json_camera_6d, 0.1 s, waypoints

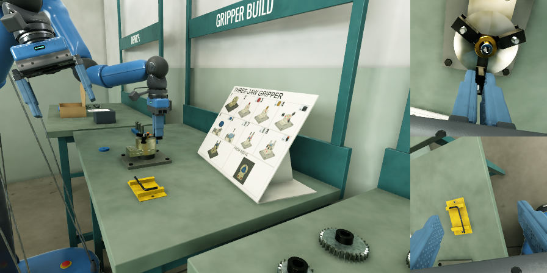R -286 -68 509, 36 93 7, -87 36 -35, 94. L -167 -15 890, -3 97 24, -50 -22 84, 11. Base. Camera 305, 3 -97 -24
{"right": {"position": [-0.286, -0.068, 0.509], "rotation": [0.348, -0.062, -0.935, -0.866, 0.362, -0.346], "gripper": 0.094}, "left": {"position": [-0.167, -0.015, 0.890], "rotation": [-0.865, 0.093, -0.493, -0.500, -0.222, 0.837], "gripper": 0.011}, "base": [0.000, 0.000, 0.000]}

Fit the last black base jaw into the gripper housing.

{"right": {"position": [-0.286, -0.068, 0.509], "rotation": [0.356, -0.063, -0.932, -0.862, 0.364, -0.354], "gripper": 0.094}, "left": {"position": [-0.174, -0.014, 0.886], "rotation": [-0.864, 0.096, -0.494, -0.502, -0.228, 0.834], "gripper": 0.000}, "base": [0.000, 0.000, 0.000]}
